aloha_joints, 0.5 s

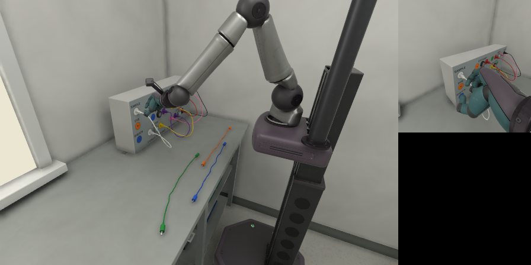R joints -42 36 -9 105 88 -47 0, 611 193 1131, 66 16 -74, 48 -84 25, 13, tips 17 27 107, 17 67 107, 6 44 75, -10 40 66, -21 39 59. Torso joints 818. Base. Camera 74 862 1455, 34 -82 -45, -92 -40 4
[-0.739, 0.636, -0.159, 1.825, 1.535, -0.827, 0.003, 0.14, 0.017, 0.027, 0.107, 0.017, 0.067, 0.107, 0.006, 0.044, 0.075, -0.010, 0.040, 0.066, -0.021, 0.039, 0.059, 0.818, 0.000, 0.000, 0.000]

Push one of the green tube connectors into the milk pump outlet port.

[-0.776, 0.680, -0.081, 2.133, 0.564, -0.835, 0.592, 0.14, 0.017, 0.027, 0.107, 0.017, 0.067, 0.107, 0.006, 0.044, 0.075, -0.010, 0.040, 0.066, -0.021, 0.039, 0.059, 0.818, 0.000, 0.000, 0.000]
